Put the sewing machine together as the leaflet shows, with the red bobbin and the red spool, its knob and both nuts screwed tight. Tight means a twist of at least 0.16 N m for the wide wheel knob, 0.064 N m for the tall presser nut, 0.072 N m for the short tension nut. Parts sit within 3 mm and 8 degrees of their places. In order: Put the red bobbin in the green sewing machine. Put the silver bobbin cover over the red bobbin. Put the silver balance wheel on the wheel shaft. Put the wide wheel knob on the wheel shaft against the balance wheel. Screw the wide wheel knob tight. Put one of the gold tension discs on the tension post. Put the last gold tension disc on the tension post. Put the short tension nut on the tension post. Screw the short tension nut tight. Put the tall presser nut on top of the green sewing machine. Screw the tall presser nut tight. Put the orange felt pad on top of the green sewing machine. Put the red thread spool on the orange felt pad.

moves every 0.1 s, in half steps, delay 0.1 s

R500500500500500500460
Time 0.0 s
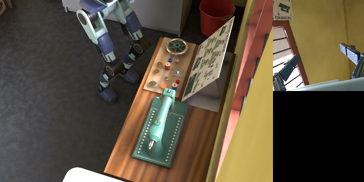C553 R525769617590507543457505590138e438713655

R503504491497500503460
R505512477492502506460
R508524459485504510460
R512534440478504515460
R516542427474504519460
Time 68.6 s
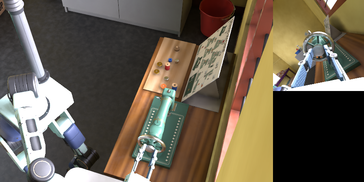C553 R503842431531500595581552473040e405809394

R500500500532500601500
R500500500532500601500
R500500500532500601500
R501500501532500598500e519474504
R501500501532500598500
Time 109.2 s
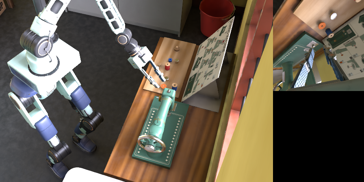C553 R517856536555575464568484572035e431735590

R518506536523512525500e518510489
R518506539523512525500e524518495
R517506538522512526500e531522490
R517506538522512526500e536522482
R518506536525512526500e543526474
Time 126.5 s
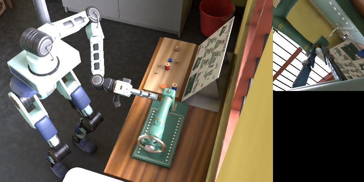C553 R510851508595501468515586549024e431819611

R499502501507500498500
R500502500541500486500
R500502500578500475500
R500502500595502468500
R500500500601502468500e560424463
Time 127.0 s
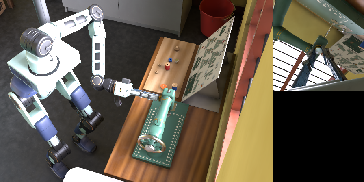C553 R510851508595501469523566572024e437812609

R500500500598500468500
R500500500598500468500
R500500500599500467500
R499500499598502468500e545436440
R499500499598502468500
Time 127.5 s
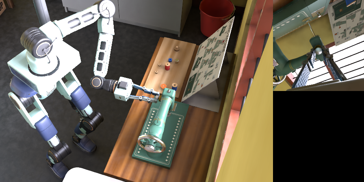C553 R510851508595501469529463588024e455789592

R499500499597502470500
R499500499598500468500e534448428
R499500499599500467500e524466445
R499500499598502468500e509484473
R499500499591502470500e505490483
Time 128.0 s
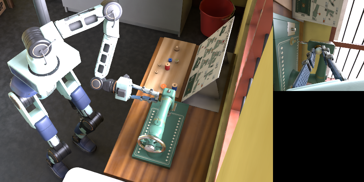C553 R510851508595501469507402520024e463778577

R499500499555502483500
R499500499520500494500
R499500499503500500500
hold
R499500499500500500514
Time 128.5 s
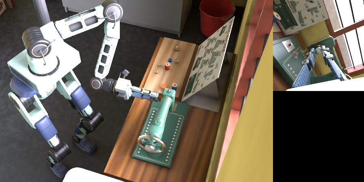C553 R510851508595501469496401486024e463777575

R499500499500500500510
hold
hold
R500500500492500503500
R500500500455500516500
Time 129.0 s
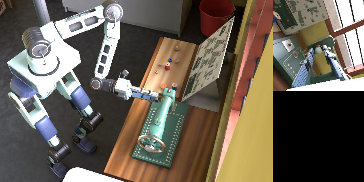C553 R510851508595501469496401486034e463777575

R500502500416500528500e474540569
R501500501401500533500
R501500501395500533500e458558584
R500500500394500535500
R499500501396500535500
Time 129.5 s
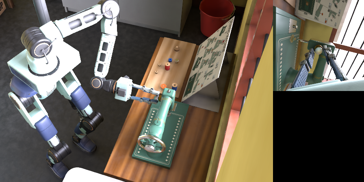C553 R510851508595501469519419555034e456788591

R499500501398502533500e445564561
R499500501395502533500
R499500501394500535500e434578553
R500500500394500535500
R500500500394500535500e429582535
